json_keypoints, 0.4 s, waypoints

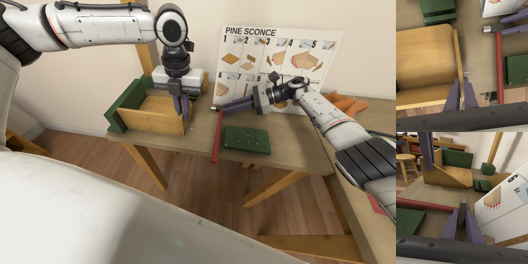R 595 60 18, -15 85 -50, 99 17 -1, 21. L 437 188 76, 0 0 -100, 17 -99 0, 10. Base. Head 20 52. Camera 140 24 415, 58 21 -79, 34 -94 0
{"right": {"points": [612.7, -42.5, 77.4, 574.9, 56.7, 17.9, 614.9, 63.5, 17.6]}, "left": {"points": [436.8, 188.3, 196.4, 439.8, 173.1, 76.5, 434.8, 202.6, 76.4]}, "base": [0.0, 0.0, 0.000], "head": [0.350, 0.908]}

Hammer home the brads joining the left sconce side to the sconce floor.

{"right": {"points": [594.7, 28.8, 77.7, 564.9, 129.0, 17.9, 585.0, 132.9, 17.8]}, "left": {"points": [437.3, 188.9, 196.4, 439.1, 178.2, 76.5, 435.8, 197.9, 76.4]}, "head": [0.348, 0.908]}
